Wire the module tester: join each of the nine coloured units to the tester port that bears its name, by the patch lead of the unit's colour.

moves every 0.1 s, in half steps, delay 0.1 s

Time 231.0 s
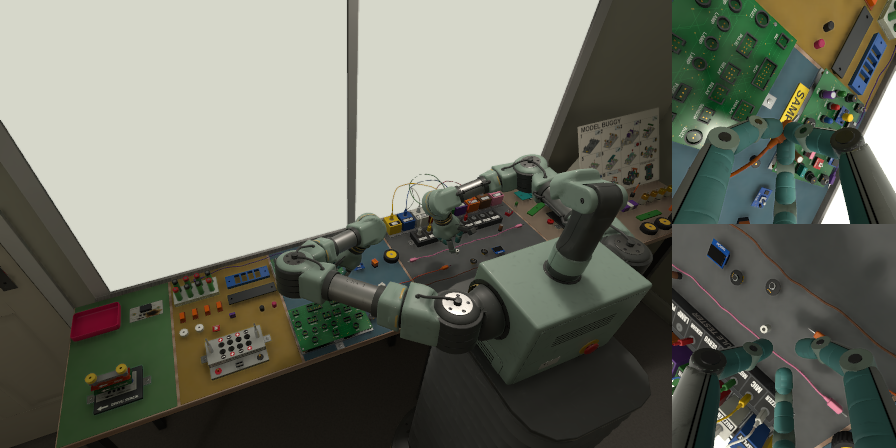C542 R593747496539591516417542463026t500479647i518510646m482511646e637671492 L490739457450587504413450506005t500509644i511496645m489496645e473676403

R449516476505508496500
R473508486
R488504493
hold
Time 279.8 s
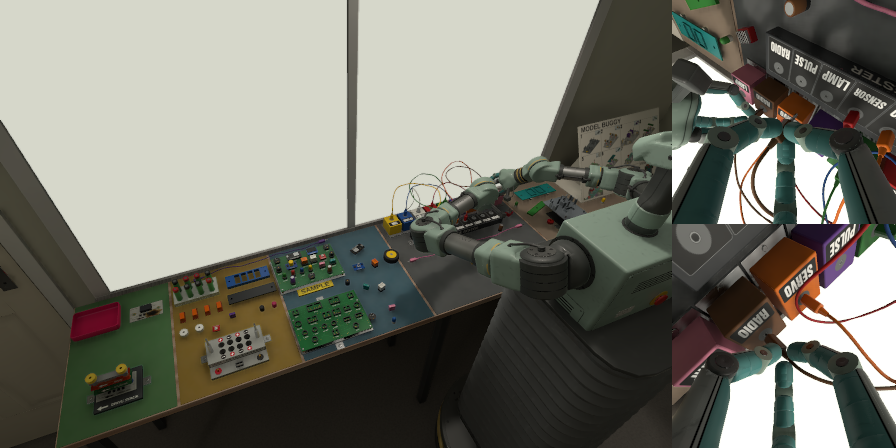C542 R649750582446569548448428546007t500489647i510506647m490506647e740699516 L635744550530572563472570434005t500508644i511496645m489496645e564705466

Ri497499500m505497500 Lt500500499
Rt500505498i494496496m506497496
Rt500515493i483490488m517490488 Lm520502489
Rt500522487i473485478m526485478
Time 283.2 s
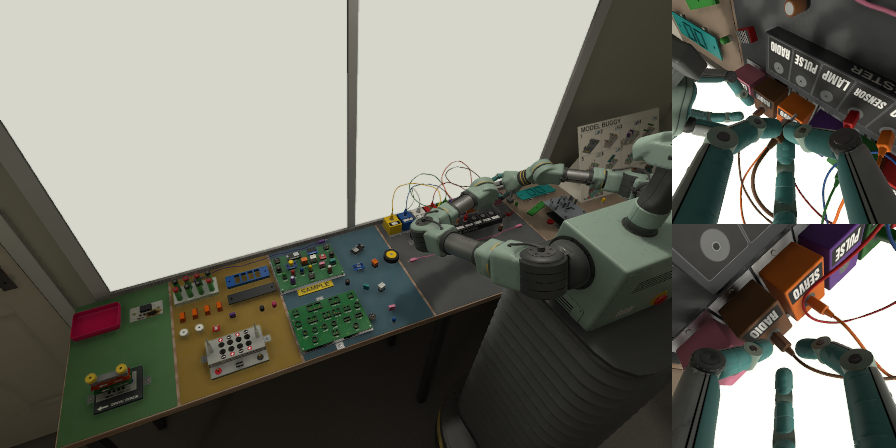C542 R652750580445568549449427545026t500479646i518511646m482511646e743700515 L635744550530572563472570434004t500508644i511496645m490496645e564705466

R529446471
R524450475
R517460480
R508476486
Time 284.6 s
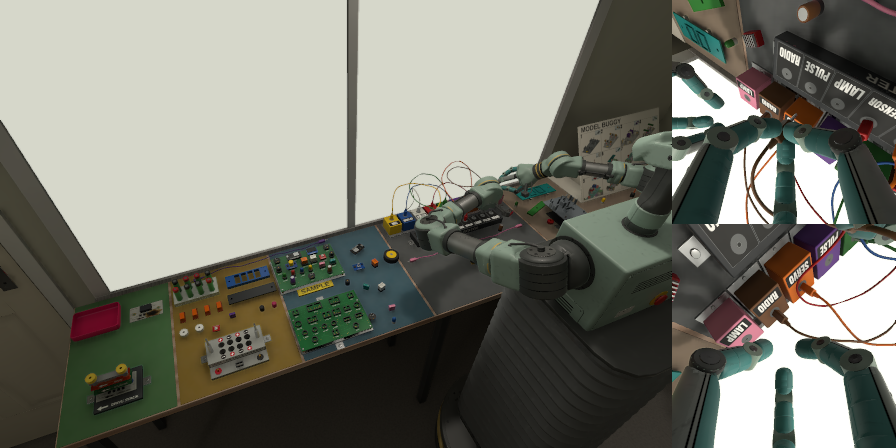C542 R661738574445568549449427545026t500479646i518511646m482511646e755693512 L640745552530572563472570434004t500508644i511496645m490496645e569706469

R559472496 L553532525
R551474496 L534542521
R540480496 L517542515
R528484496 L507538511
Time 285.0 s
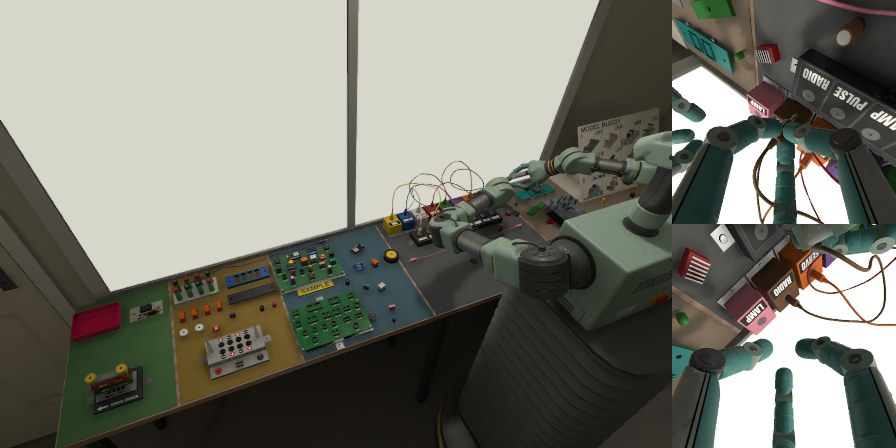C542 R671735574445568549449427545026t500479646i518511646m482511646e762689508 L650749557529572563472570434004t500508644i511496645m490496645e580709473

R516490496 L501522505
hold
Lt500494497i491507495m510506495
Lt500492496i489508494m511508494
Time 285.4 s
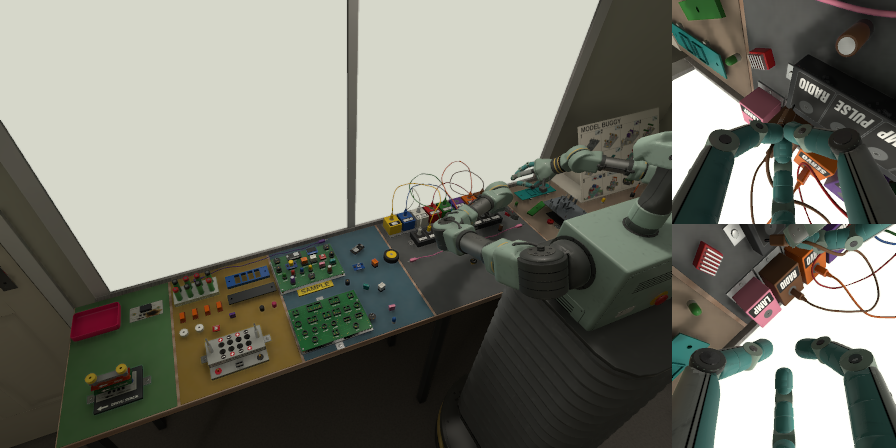C542 R674733574445568549449427545026t500479646i518511646m482511646e765687506 L651754559529571564472570434000t500508644i506494643m494495643e583711472

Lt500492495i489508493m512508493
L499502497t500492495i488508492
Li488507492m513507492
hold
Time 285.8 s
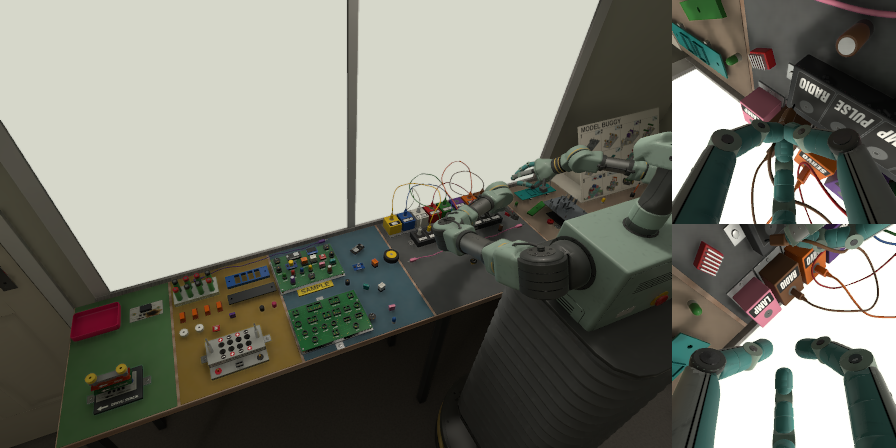C542 R674733574445568549449427545026t500479646i518511646m482511646e765687506 L651754558529571564472570434000t500507644i506496643m494497644e583711472

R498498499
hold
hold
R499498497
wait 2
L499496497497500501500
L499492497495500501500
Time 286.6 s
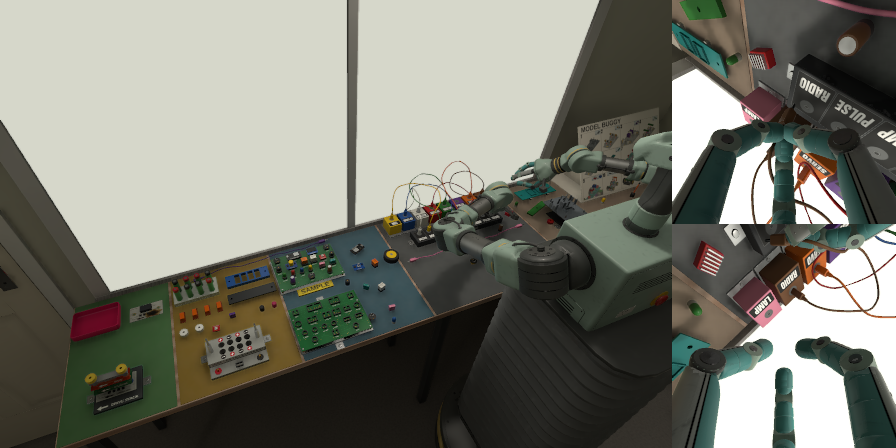C542 R674733574445568549449427545026t500479646i518511646m482511646e765688506 L651754558529571564472570434000t500507644i506496643m494497644e583711472

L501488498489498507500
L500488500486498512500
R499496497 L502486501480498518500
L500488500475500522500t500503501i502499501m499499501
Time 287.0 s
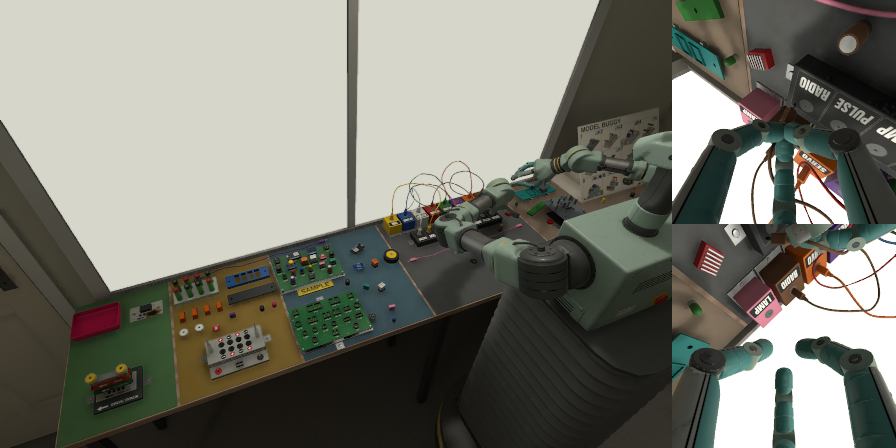C542 R674733574445568549449427545026t500479646i518511646m482511646e765688506 L651753559527575561471566431000t500507644i506497643m494497644e584708474

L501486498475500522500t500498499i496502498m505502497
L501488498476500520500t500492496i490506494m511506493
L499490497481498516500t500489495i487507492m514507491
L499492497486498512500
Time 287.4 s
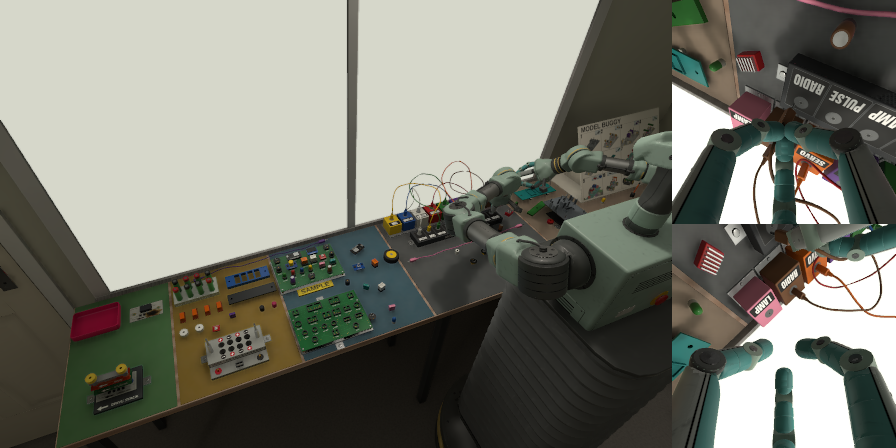C542 R675733574445568549449427545026t500479646i518511646m482511646e765688506 L651752559517585550464552423000t500508644i507497644m494497644e591701479

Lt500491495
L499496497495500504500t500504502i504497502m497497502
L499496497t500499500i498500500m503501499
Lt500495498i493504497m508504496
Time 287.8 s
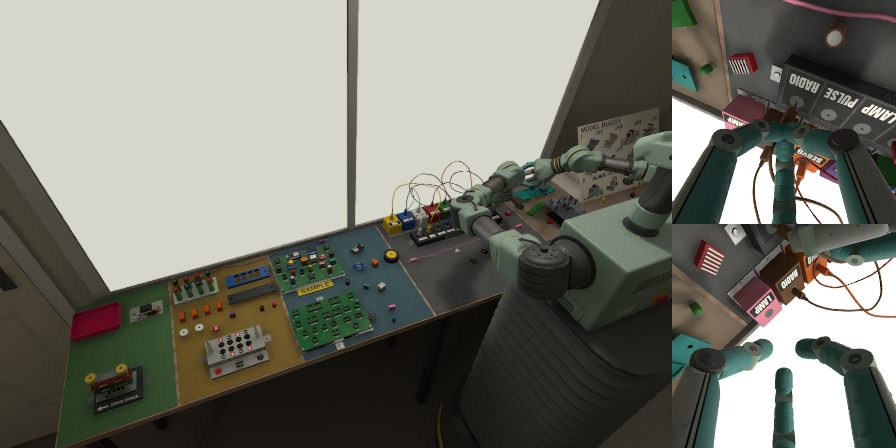C542 R675733574445568549449427545026t500479646i518511646m482511646e765688506 L651752559512589544462545419000t500508645i507497644m494497644e595698481

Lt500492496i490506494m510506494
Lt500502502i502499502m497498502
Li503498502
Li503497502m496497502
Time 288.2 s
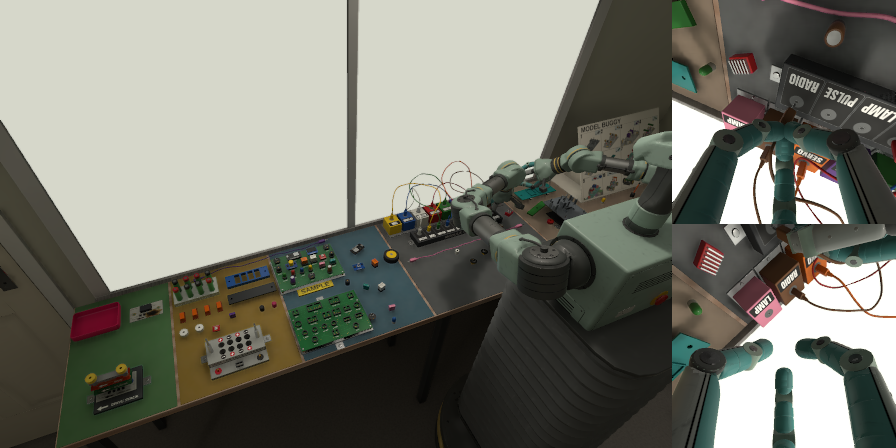C542 R674733574445568549449427545026t500479646i518511646m482511646e765688506 L651752559511589544461544419000t500508645i507497645m493497645e596697482

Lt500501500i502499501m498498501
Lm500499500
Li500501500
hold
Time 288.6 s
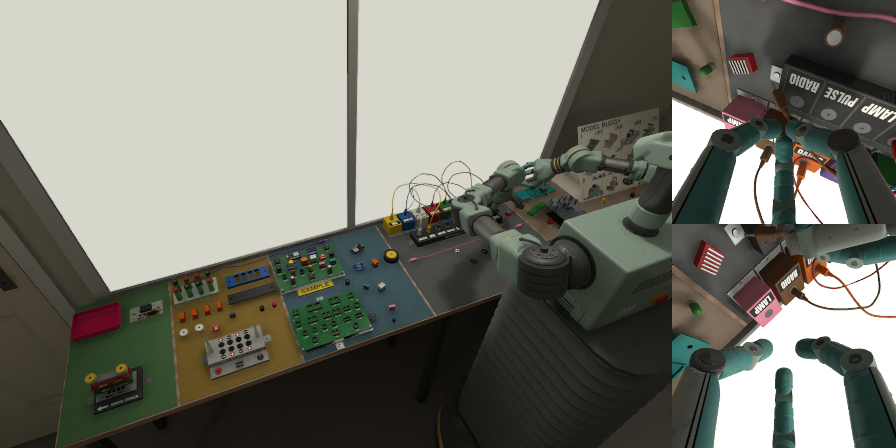C542 R674733574445568549449427545026t500479646i518511646m482511646e765688506 L651752559511589544461545419005t500510647i510495647m490494647e596697482

Li499500500m500501500
Lt500501500i500499500m499500500
R498496496499498497500 L498490492t500510500i508495500m492496500
R496496495499494495500 L498482485t500511500i509495500m491495500
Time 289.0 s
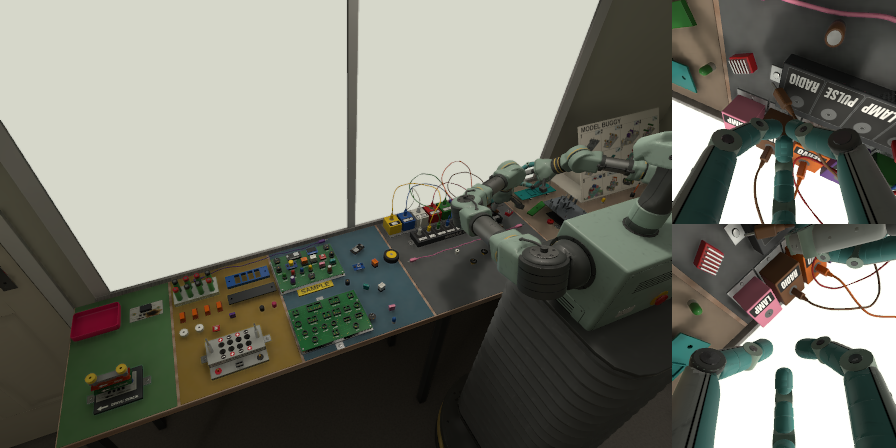C542 R675733574445568549449427545026t500479646i518511646m482511646e765688506 L651752559511589544461545419006t500511647i509495647m490494647e596697482

R492498493498488487500 L496464472
R492500490495482481500 L493446458
R488500488493476473500 L477442442502504497500t500501500i502499500
R487502487491472469500 L452454429504510493500
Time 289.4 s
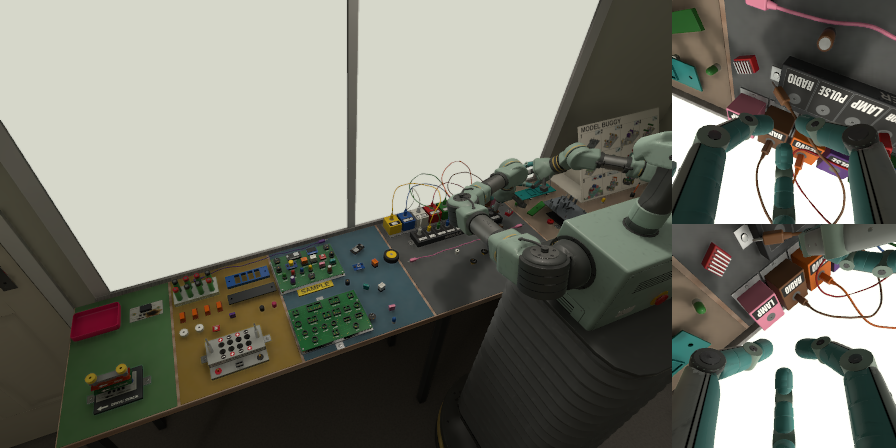C542 R674734574447573544441431543026t500479646i518511646m482511646e764686508 L651746555511589544461545419025t500521647i518490647m482490647e592696482

R484502488490470466500 L424476421509516489500
R482502487491468464500 L403496420512520484500
R482502487491468464500 L400508425512522484500
R485502486491468464500 L408514432512522484500
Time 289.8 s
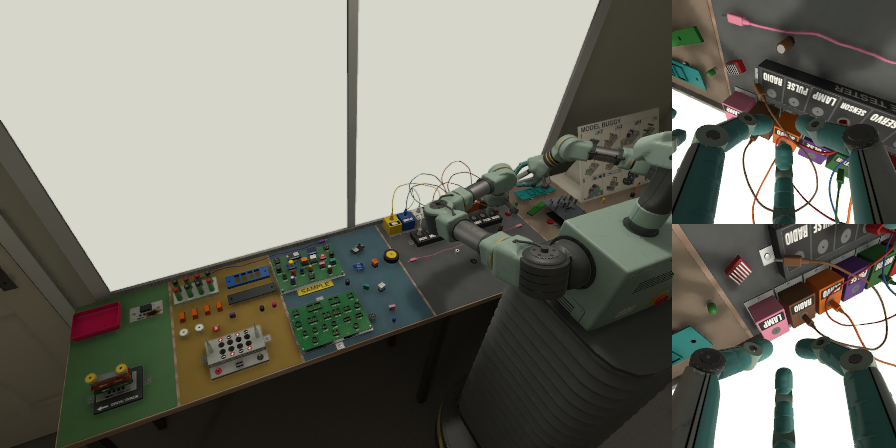C542 R672735572455584531423446534026t500479646i518511646m482511646e757683513 L639743543521586547458551425026t500521647i518490646m482490647e574697475

R485502486490468463500 L427512444510518487500
R487504487490468463500 L446508458506514490500
R481508486490468463500 L464504474
R475514483491468464500 L481500486502504497500
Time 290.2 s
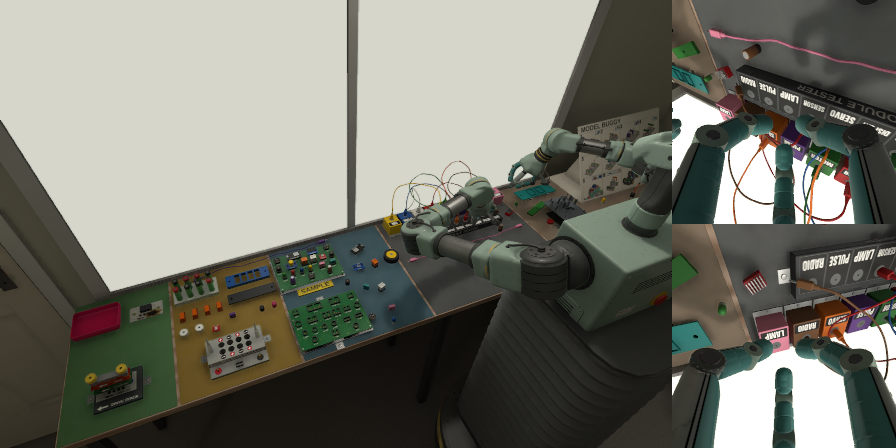C542 R670736570469593519409465521026t500479646i518511646m482511646e748679518 L628745534532581549455558432026t500521647i518490646m482490647e556703461

R465522477491468464500
R457530474491468464500
R450538470491468464500
R447540468491468464500
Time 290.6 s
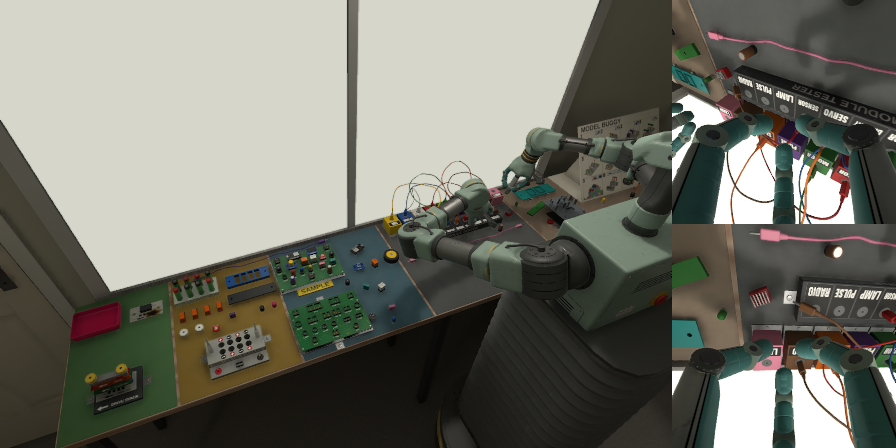C542 R665741566486598510401485505026t500479646i518511646m482511646e735677522 L626745534533581549455559433026t500521647i518490646m482490647e554704459

R449540469491470464500
R452536471492472467500
R462530474493478473500
R470520480495482481500
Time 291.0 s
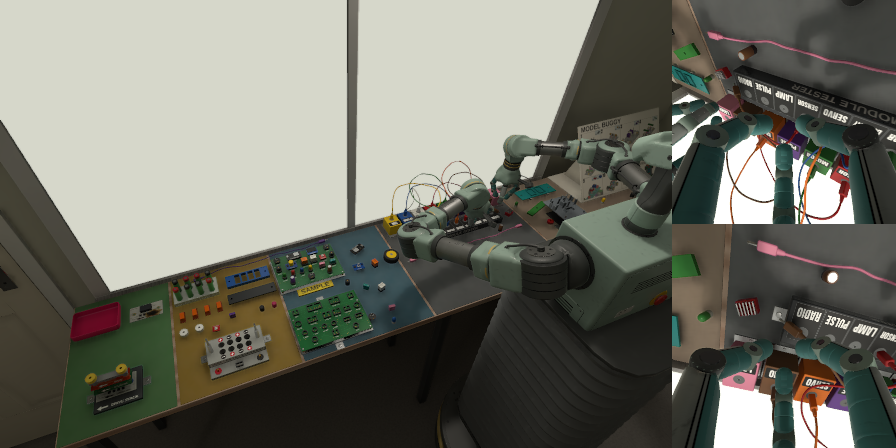C542 R657748562504600503401504488026t500479646i518511646m482511646e718678525 L626745534533581549455559433026t500521647i518490646m482490647e554704459

R483512485496488488500
R492504493499494495500
hold
hold
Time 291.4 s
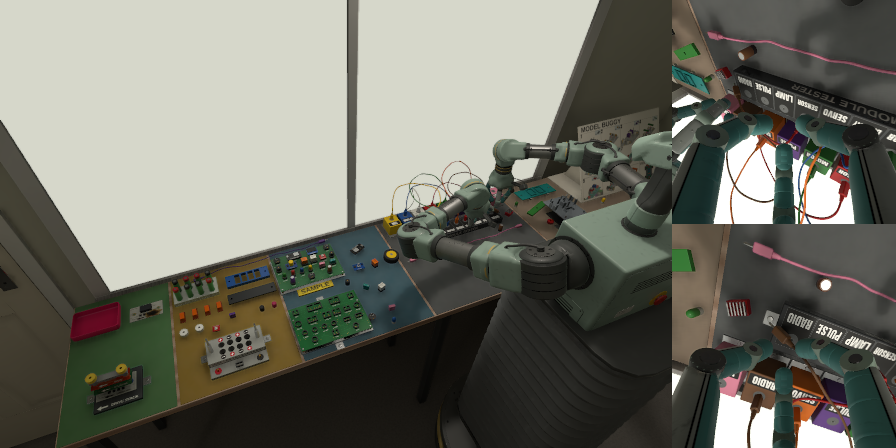C542 R654750560511599502402511482026t500479646i518511646m482511646e709679525 L626745534533581549455559433026t500521647i518490646m482490647e554704459

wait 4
L498498496
hold
hold
hold
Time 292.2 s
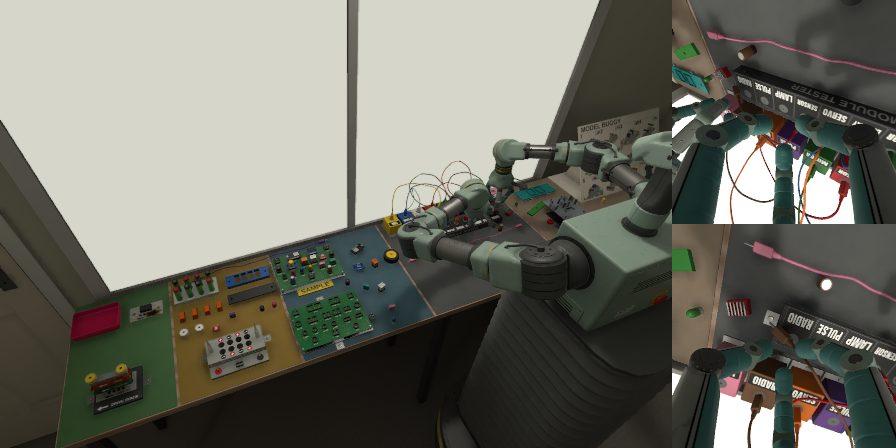C542 R654750560511599502402511482026t500479646i518511646m482511646e709679525 L626745534533581549455559433026t500521647i518490646m482490647e554704459

R502498497
R504506498501500498500
R507516497
R508530498500502496500
R511538497501502494500
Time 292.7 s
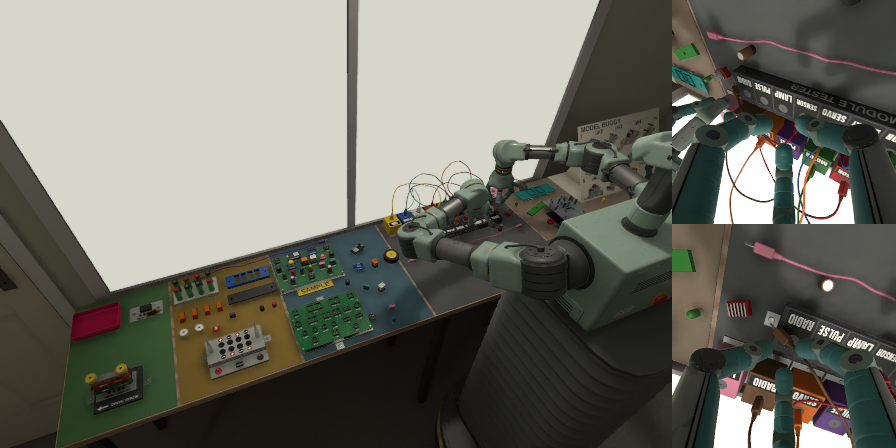C542 R655751560511599502402512482026t500479646i518511646m482511646e709680525 L625745533533581549455559433026t500521647i518490646m482490647e553704458

R509538496
R507532497
R504526498
R502522497 L502498497
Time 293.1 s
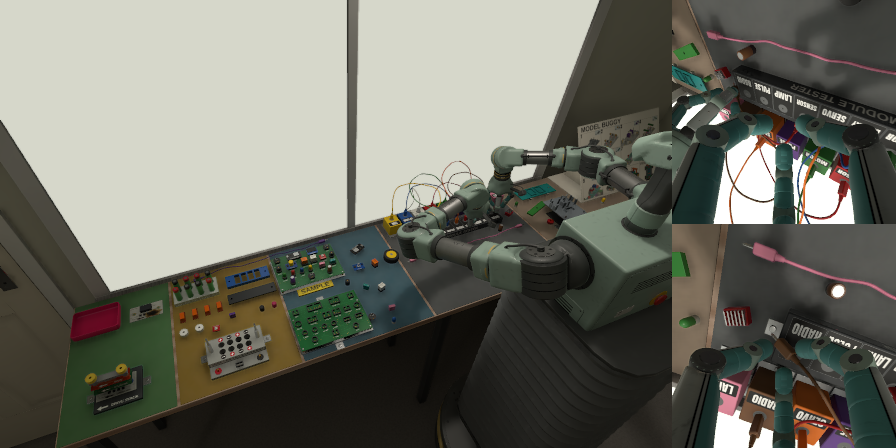C542 R656758560514599502403514483026t500479646i518511646m482511646e708683525 L625745534533581549455559433026t500521647i518490646m482490647e553704458

R501514498
hold
hold
hold
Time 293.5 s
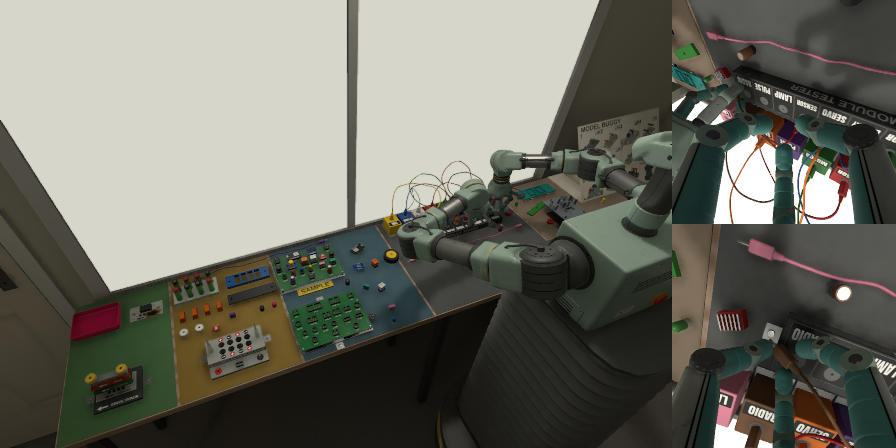C542 R656761560514599503403514483026t500479646i518511646m482511646e708686524 L626745533533581549455559433026t500521647i518490646m482490647e554704459

Rt500504500i497498500m503498500
Rt500510500i491495500m509495500
Rt500503499i496498498m504498498
Rt500502500i498499500m502499500
Rt500504500i498499500m502499500
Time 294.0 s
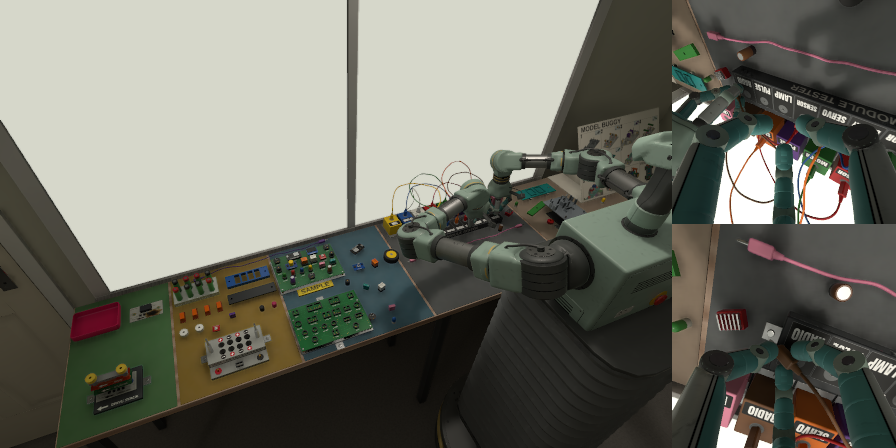C542 R656761560514599503403514483014t500486646i513508646m487508647e708686524 L626745533533581549455559433026t500521647i518490646m482490647e554704458

Rt500505498i495497498m506497498
Rt500509496i489494494m512493494
Rt500510494i486492491m515492491
Rt500508496i486493492
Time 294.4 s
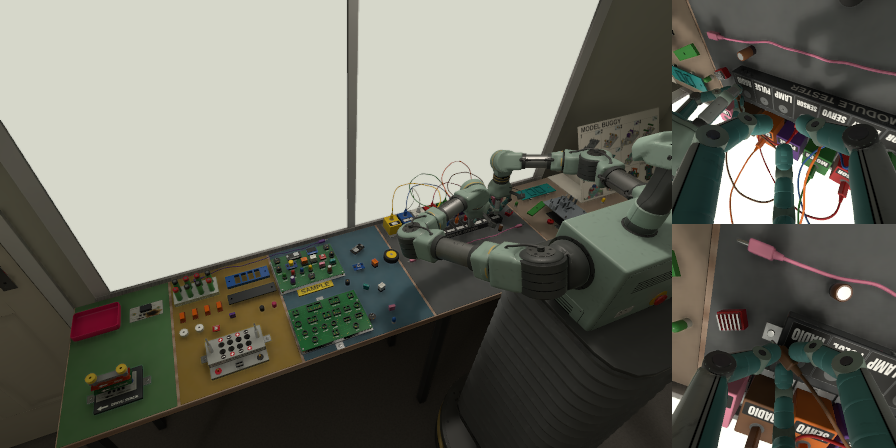C542 R656761560514599503403514483010t500489645i512506645m488506646e708686524 L626745533533581549455559433026t500521647i518490646m482490647e554704459

Ri487494493
Rm513494493
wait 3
R500494496
R498486496
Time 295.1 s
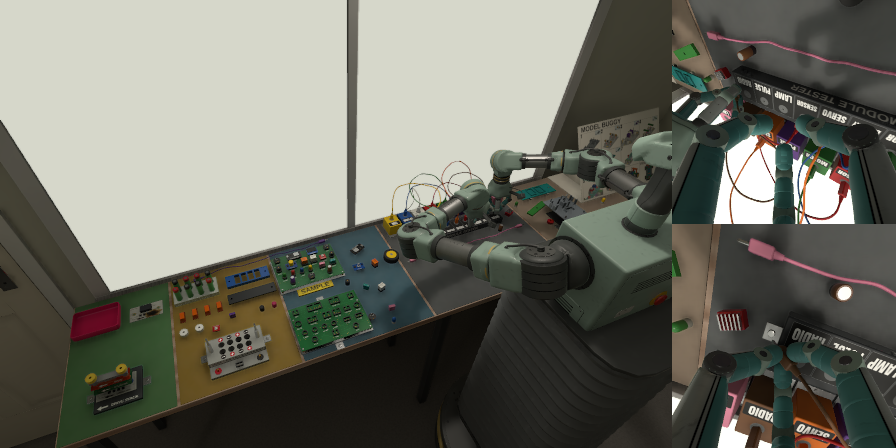C542 R656761560514599503403514483008t500490644i511505645m489505645e708686524 L626745533533581549455559433026t500521647i518490646m482490647e554704459

R498474496i486496494m514495493
R495460497
R493452496t500506497i486496493m514495492
R493452496i486495492
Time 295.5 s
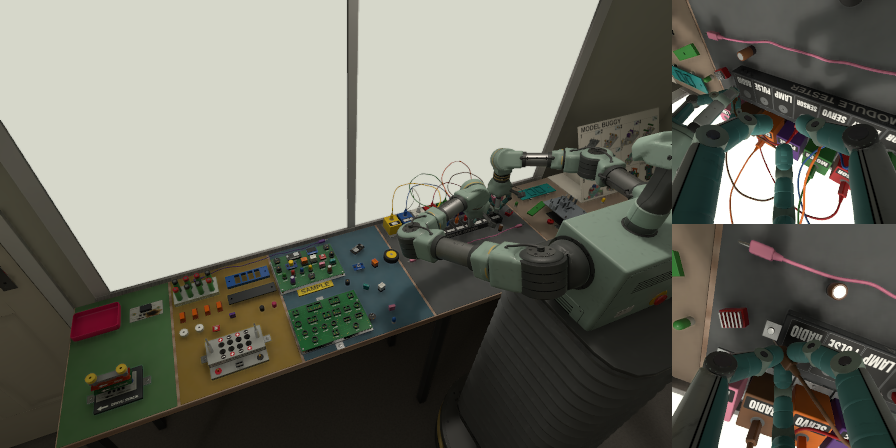C542 R656758560514599502403514483007t500491644i511506645m489505646e708684525 L626745533533581549455559433026t500521647i518490646m482490647e554704458

R494458494t500505498m515495492
R498470496
hold
hold
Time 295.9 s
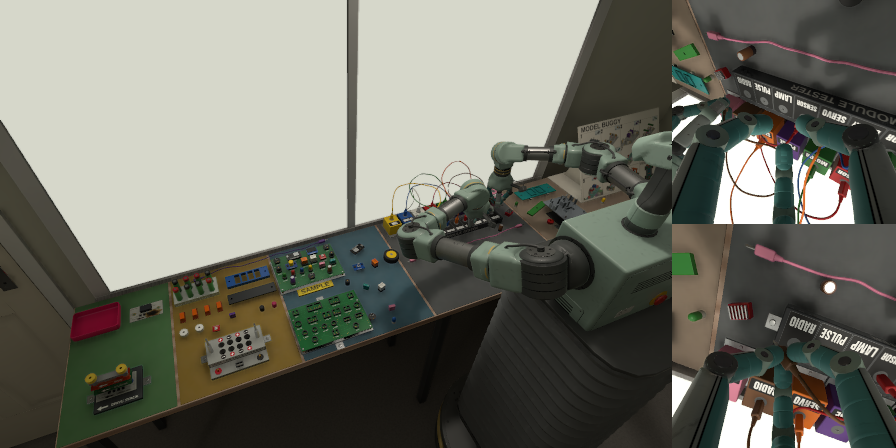C542 R655752560514599503403514483007t500491644i511506645m489505646e708680525 L626745533533581549455559433026t500521647i518490646m482490647e554704458

hold
Ri485496492
Rm515496492
Rt500504498
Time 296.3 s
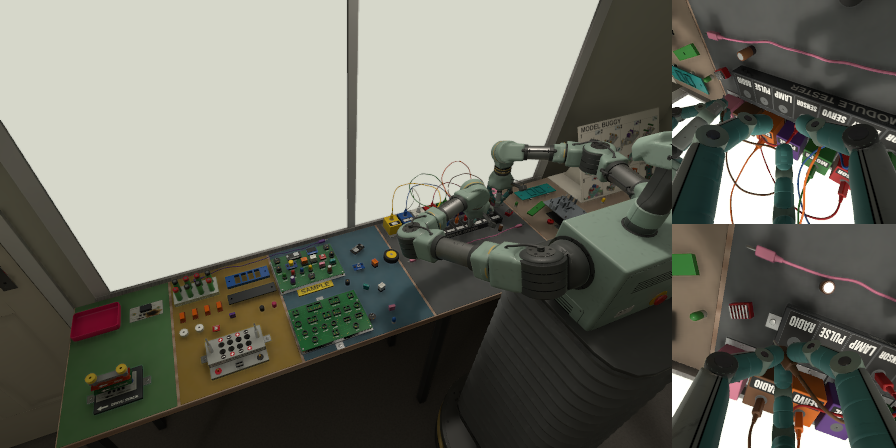C542 R655751560514599502403514483007t500491644i511506645m489505646e708679525 L626745533533581549455559433026t500521647i518490646m482490647e554704458

R501496498m516496491
hold
hold
R502496497500504504500
R502496497501506510500
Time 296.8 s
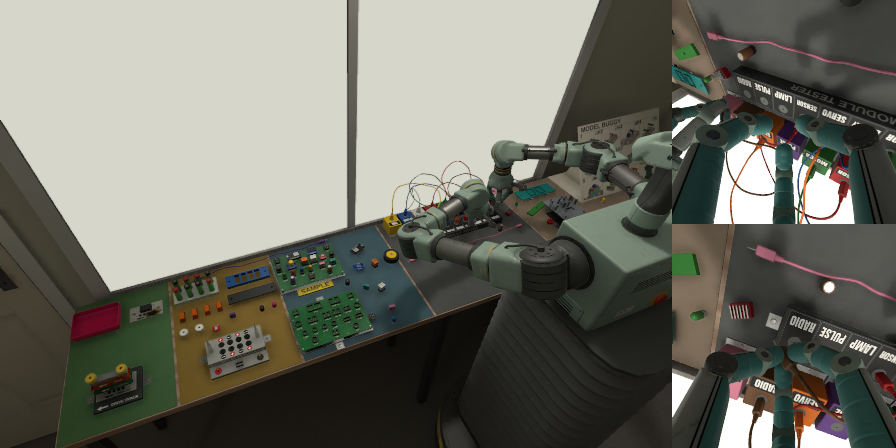C542 R655751560514599502403514483007t500491644i511506645m489506646e708679525 L626745533533581549455559433026t500521647i518490646m482490647e554704458

R502498497503512518500
R502500497505518526500t500503498i484496491
R505500496505522534500
R505500496505526538500
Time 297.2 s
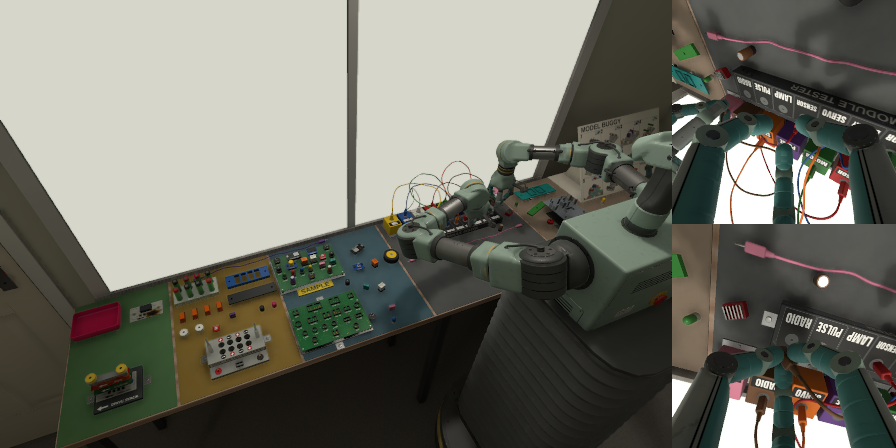C542 R654751560504600504401504490007t500491644i511506645m489506646e713680525 L626745533533581549455559433026t500521647i518490646m482490647e554704459

R505500496506528541500m517496491
R503502495505528543500t500503499
R503502495505528543500
R503502495505528543500
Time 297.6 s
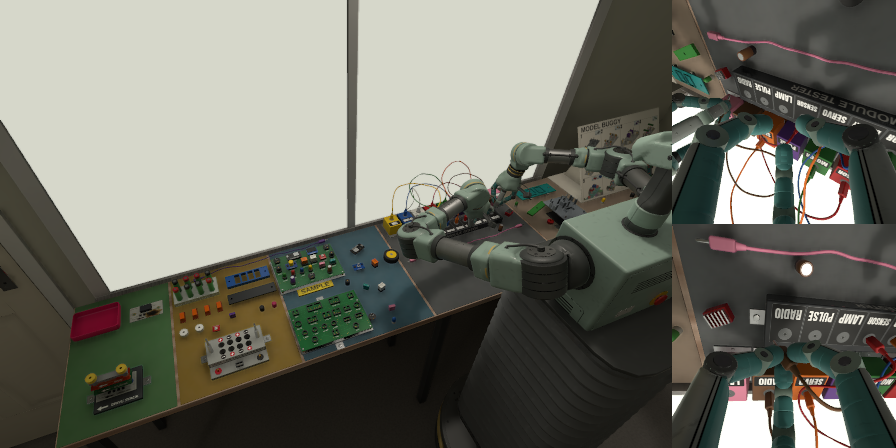C542 R655752559482598508402482505007t500491644i511506645m489506646e726684524 L626745533533581549455559433026t500521647i518490646m482490647e554704458

R503502495506528541500
R503502495506528541500
R503502495506528541500
R501504494506526541500t500502499e558536470
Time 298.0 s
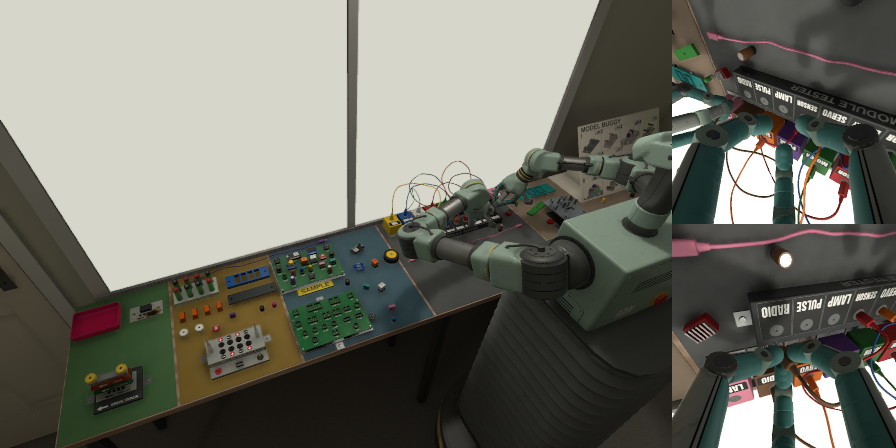C542 R654752559462591515411460519007t500491644i511506645m489506646e738690520 L626745533533581549455559433026t500521647i518490646m482490647e554704458

R501510494506526541500
R501516494506524536500
R501516494504518528500
R500512496504514521500i484497491m517496490
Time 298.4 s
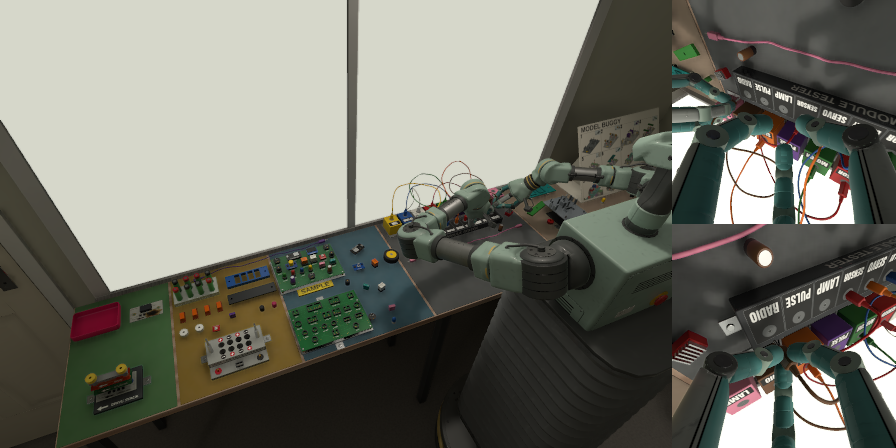C542 R654754559446581524425441530007t500490645i511506645m489506646e748696514 L626745533533581549455559433026t500521647i518490646m482490647e554704459

hold
R499502497
Rm517497491
hold
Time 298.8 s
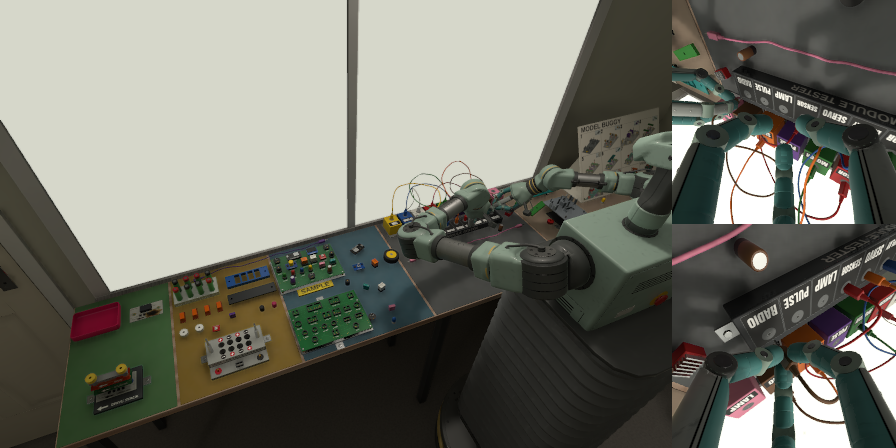C542 R654756559442576528431435532007t500491644i511506645m489506645e751699511 L626745534533581549455559433026t500521647i518490646m482490647e554704459

hold
Rt500501499
hold
R498498496t500501500
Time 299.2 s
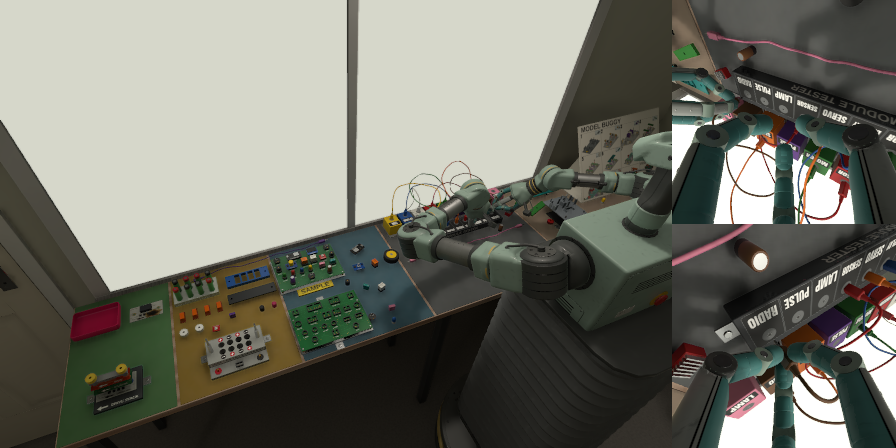C542 R654756559442576528431435532007t500490644i511506645m489506645e751699511 L626745534533581549455559433026t500521647i518490646m482490647e554704459

hold
hold
hold
R500500496
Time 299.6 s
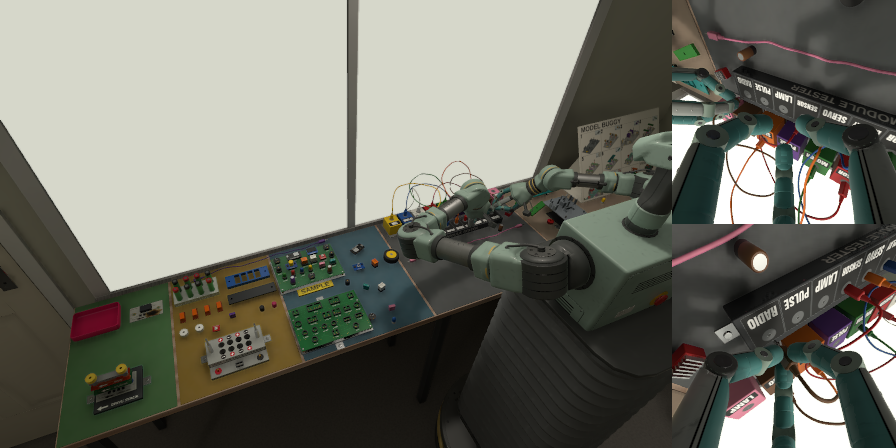C542 R654756559442576528431435532007t500490645i511506645m489506645e751699511 L626745533533581549455559433026t500521647i518490646m482490647e554704459

R501504494498500499500i483497491
R502508492
R502508492
R499508495
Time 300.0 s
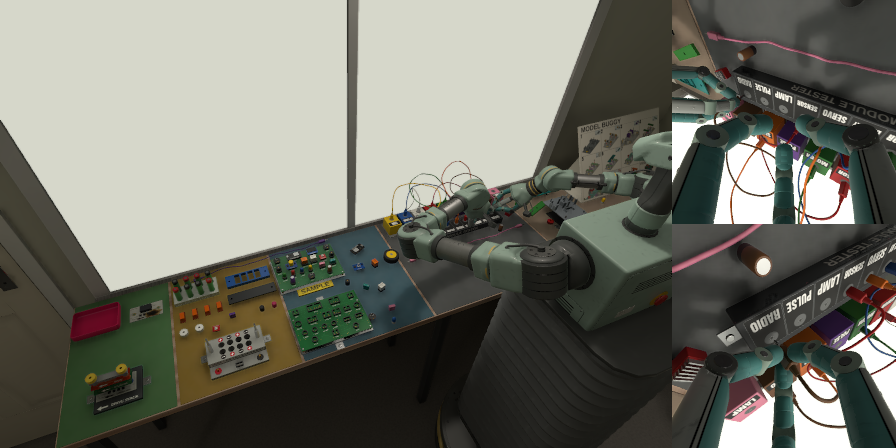C542 R655757559442577527431436533007t500490645i511506645m489506645e751700511 L626745533533581549455559433026t500521647i518490646m482490647e554704459

R497504498
R495504501
R495502504t500501500
R496504502
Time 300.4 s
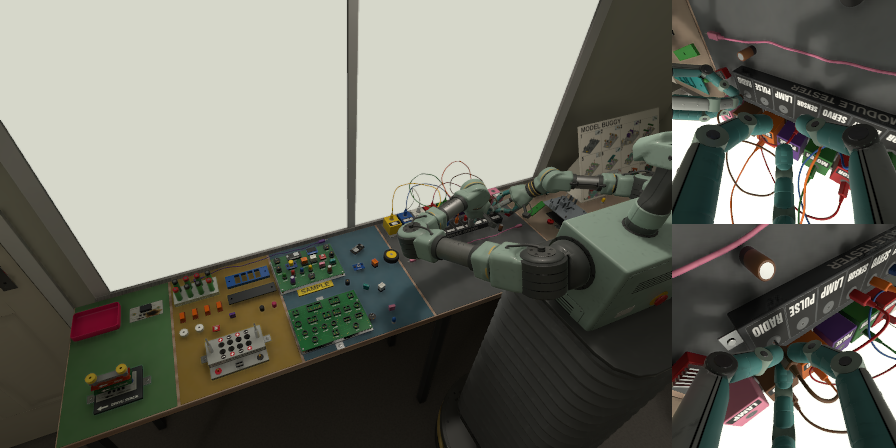C542 R654758559442577527431436533007t500490645i511506645m489506645e751700511 L626745533533581549455559433026t500521647i518490646m482490647e554704459

R498506499
R499510497
R499510495
R499508495
